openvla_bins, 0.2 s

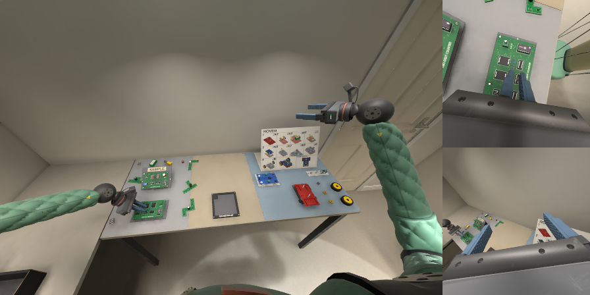R 362 -155 633, -66 -19 73, 72 -46 52, 110. L -423 331 801, 53 59 61, 12 66 -74, 13. Base. Camera 841, 0 -74 -67

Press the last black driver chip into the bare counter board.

128 128 128 128 128 128 255 119 103 132 130 114 110 30 128 128 128
